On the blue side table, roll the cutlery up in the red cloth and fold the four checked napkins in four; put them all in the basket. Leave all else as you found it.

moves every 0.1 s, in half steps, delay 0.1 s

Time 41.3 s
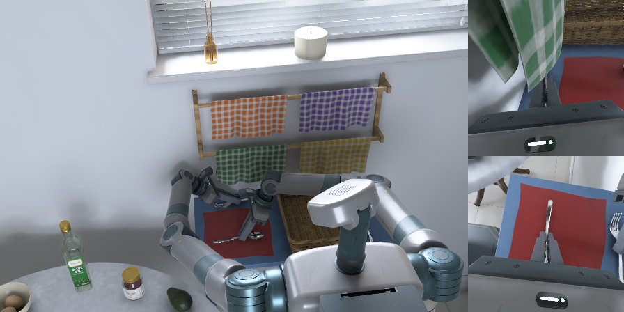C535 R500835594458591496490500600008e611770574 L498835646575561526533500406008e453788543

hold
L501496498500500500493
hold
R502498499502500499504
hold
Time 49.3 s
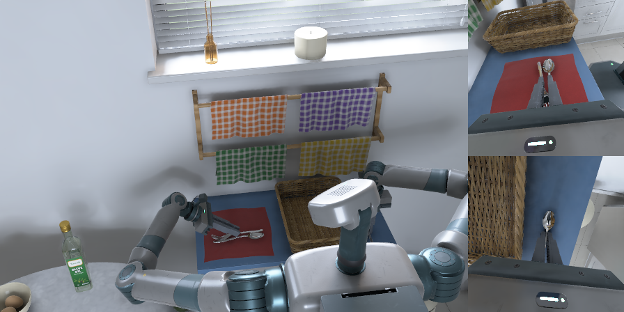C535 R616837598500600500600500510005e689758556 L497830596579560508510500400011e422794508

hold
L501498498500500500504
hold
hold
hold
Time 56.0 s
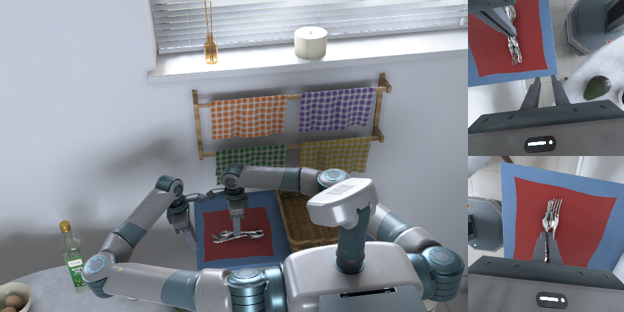C535 R496831594500600500490500600005e576757565 L460818568521598502510500401029e407768493

hold
R502498499500500500506
hold
hold
R503498497500500500504
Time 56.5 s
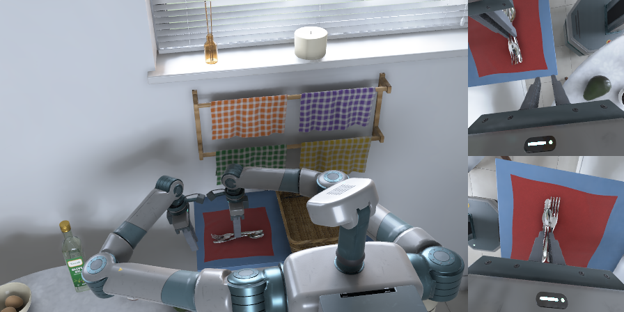C535 R496832595500600500490500599013e576757564 L460818568521598502510500401029e407768493

hold
hold
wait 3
R504484499500500500503 L506500500499500502500
R505472497501500502506 L511502501499500504500
R509458494 L519506503500500506500
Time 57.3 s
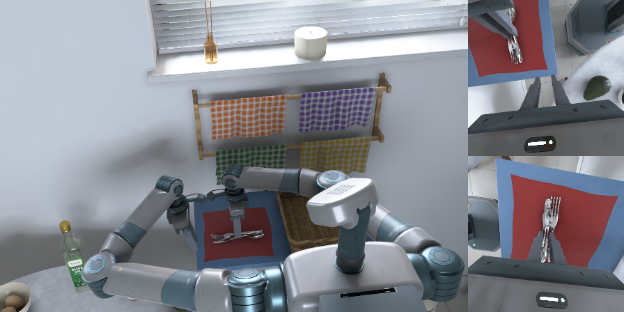C535 R496832595501600500490500600020e576757564 L460818568520598502510500401029e407768494

R513456488501502502503 L524510504500500508500
R521464480 L531514506499500511500
R533480470 L536518509499502513500
R552494461e561494527 L540520512499502513500
R567500451500500500503 L545522513499500513500e529520554
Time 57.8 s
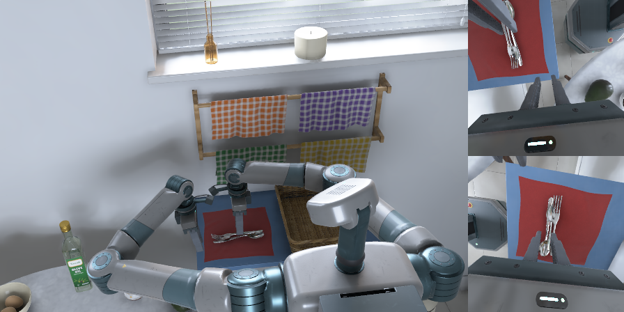C535 R499825592500600500491500600026e581753567 L465820570514599501510500400029e410770499

R577502446 L545524515499500513500
R576500442 L542524511497500513500
R565506447 L538528509499500511500
R551514457 L529530507499500511500
R535526468 L520532505500500508500
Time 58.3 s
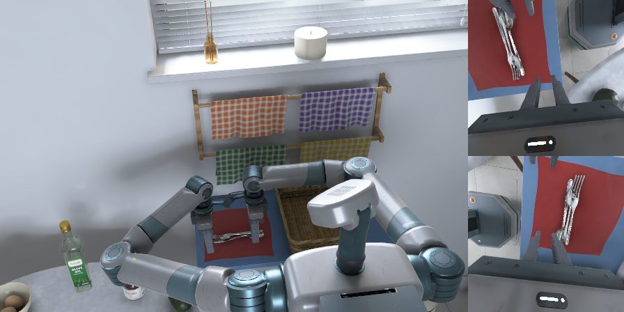C535 R514826581499600501491499600029e601752574 L474827573505600500509500400029e416775511

R524536475 L516532504500500508500
R518536481 L509528502
R511530487 L506520500
L504510499501500502500
R503506495
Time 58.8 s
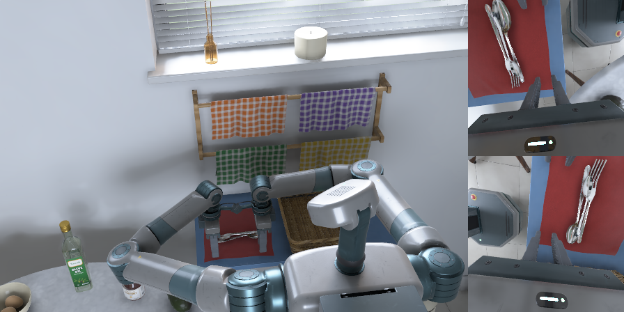C535 R519832577500600500491500600029e604756574 L477833574501600500509500400029e418777513

R501500498
hold
hold
L502500499
R501506498 L502506499
R500514500499498498500 L500514500
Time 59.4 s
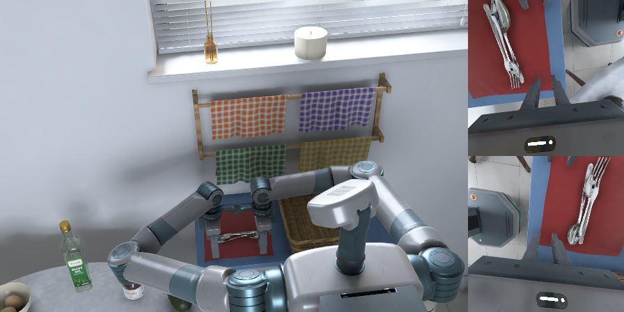C535 R519833577500600500491500600029e604757574 L477833574500600500509500400029e419778513

R500520500 L501518502
R500520500 L501518502
R502514499 L502514501
R502510499 L502510499
R502506499 L502508499
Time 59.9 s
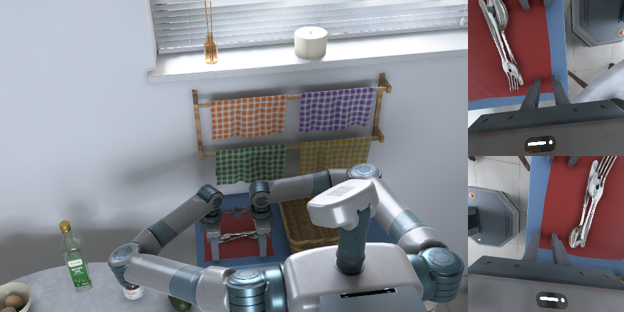C535 R518837577501600500490500599029e602759574 L477837574500600500509500400029e419780513

L501508498
hold
L501506498
L501504498
R502504499500500500497 L502504499500500500497
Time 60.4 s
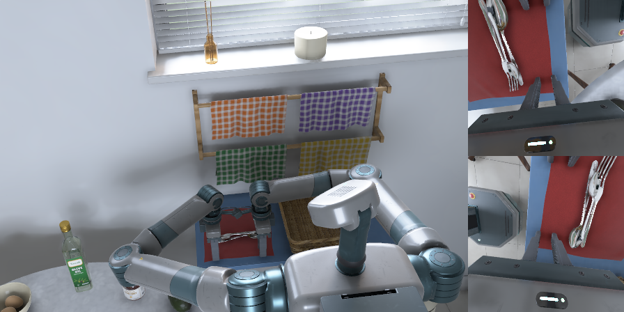C535 R518837577500600500490500599029e602760574 L477837574500600500509500400029e419780513

hold
L500502500
hold
R502502501500500500496 L500502500500500500496
hold
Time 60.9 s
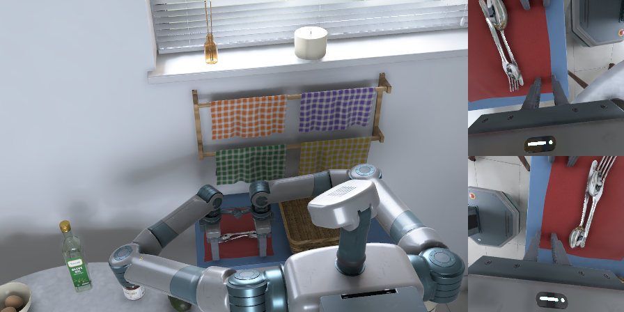C535 R518837577500600500490500599023e602760574 L477837574500600500509500400022e419780513

R502504501500500500495 L502502499500500500496
L502502501
R504504501500502500496 L502502501500500500496
hold
R504502501500500500496 L500504500501500502496
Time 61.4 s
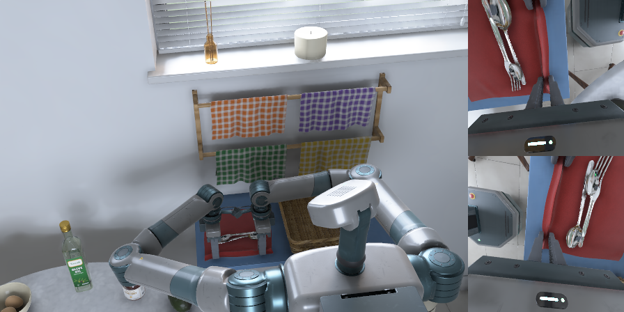C535 R518837578500600500490500600014e603760574 L477837575500600500510500400015e419780513

R502504501 L501504502
R502504501500500500497 L501502502500500500497
hold
R502504501500500500497 L501502502500500500497
L501504502
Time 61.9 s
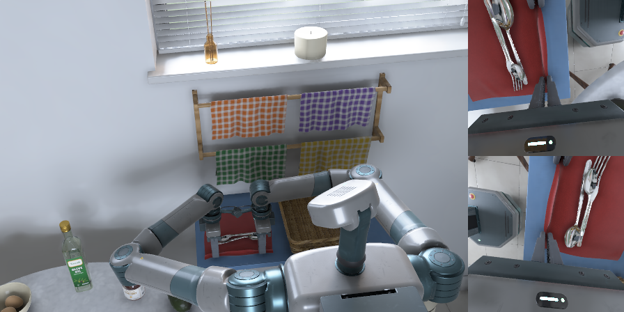C535 R518837578500600500490500600002e603760574 L476837575500600500510500400002e420780514

R502504501
R503504503
hold
hold
hold
